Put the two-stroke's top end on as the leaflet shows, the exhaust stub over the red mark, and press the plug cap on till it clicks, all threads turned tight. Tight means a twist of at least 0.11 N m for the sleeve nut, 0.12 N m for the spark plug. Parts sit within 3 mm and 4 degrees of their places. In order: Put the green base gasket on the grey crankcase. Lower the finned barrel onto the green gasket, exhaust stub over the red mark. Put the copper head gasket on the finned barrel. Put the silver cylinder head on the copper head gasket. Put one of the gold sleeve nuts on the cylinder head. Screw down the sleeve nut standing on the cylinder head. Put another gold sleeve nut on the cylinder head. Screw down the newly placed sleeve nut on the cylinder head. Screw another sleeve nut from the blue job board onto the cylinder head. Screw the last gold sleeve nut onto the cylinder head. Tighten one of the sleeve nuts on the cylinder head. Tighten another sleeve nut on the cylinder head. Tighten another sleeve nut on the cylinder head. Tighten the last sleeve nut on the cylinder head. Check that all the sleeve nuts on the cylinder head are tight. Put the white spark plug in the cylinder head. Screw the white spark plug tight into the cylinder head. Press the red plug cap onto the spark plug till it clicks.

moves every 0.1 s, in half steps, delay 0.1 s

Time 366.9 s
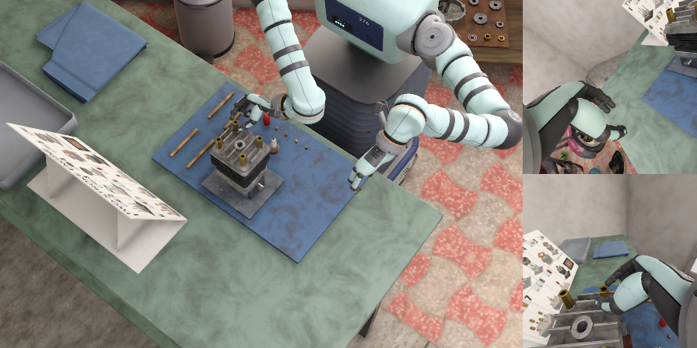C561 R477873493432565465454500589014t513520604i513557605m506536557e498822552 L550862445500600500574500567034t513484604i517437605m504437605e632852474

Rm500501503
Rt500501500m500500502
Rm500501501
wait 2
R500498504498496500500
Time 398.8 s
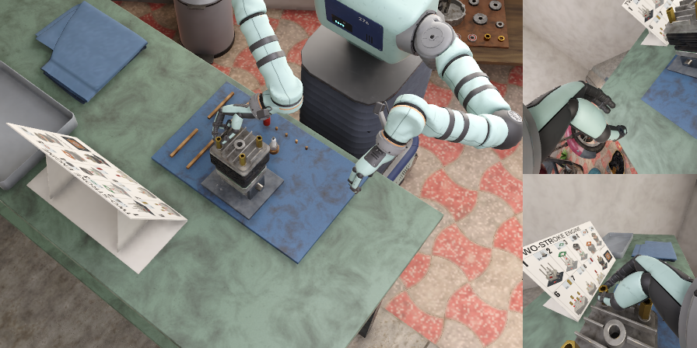C561 R467873481454564439420500560002t513528604i513548605m506538553e483821559 L550862445500600500574500567034t513484604i517437605m504437605e632852474

hold
hold
hold
hold
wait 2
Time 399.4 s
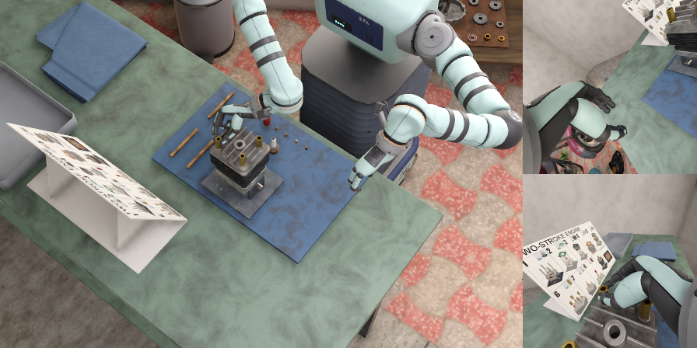C561 R467873481454564439420500560002t513528604i513548605m506538553e483821559 L550862445500600500574500567034t513484604i517437605m504437605e632852474

hold
hold
hold
hold
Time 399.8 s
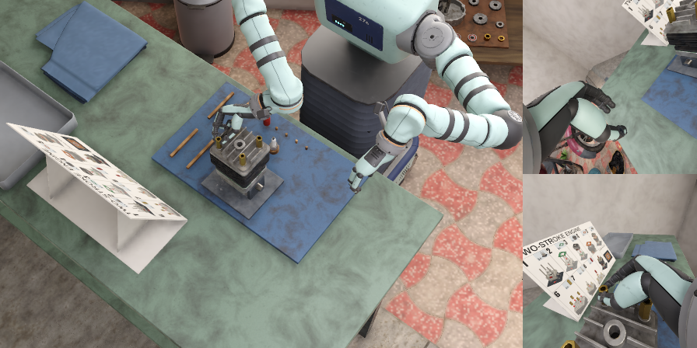C561 R467873481454564439420500560002t513528604i513548605m506538553e483821559 L550862445500600500574500567034t513484604i517437605m504437605e632852474

hold
hold
hold
hold
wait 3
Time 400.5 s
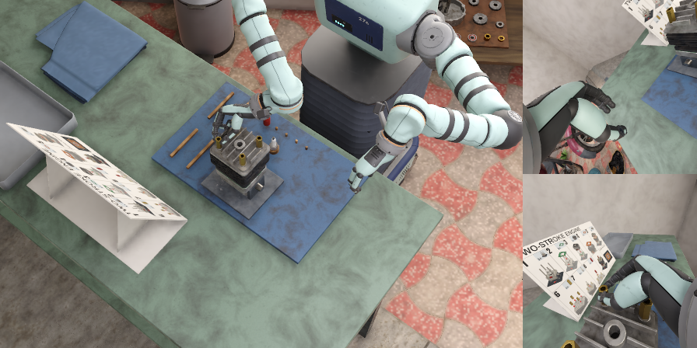C561 R467873481454564439420500560002t513528604i513548605m506538553e483821559 L550862445500600500574500567034t513484604i517437605m504437605e632852474

R502496504500512500500
R502496502500524500500
R502496502500526500500
R502496502500524500500
